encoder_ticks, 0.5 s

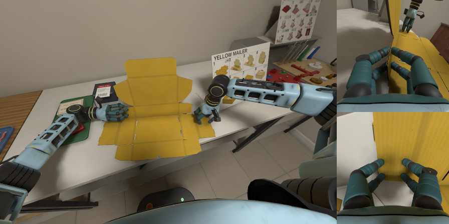R joints 96 64 -107 113 86 -77 -39, 439 -265 18, 3 0 -100, 4 100 0, 35, tips 19 -25 131, 19 26 131, -19 26 131, -19 -26 131. L joints 45 40 -51 62 141 -76 4, 536 136 48, 0 -99 -17, -98 -3 21, 0, tips 18 2 129, 19 -11 129, -19 -12 129, -19 1 127. Torso joints 608. Base. Head -10 50. Camera 127 -14 503, 63 -11 -77, -18 -98 0
3140,2777,828,3336,3029,1175,1609,35,19,-25,131,19,26,131,-19,26,131,-19,-26,131,2565,2506,1464,2750,3651,1183,2098,0,18,2,129,19,-11,129,-19,-12,129,-19,1,127,608,0,0,2048,1930,2621

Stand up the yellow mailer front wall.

3151,2789,833,3352,3031,1161,1612,40,19,-30,132,19,26,131,-19,26,131,-19,-26,131,2574,2507,1459,2733,3656,1169,2122,26,18,22,130,19,-28,130,-19,-28,130,-19,21,130,607,0,0,2048,1930,2621
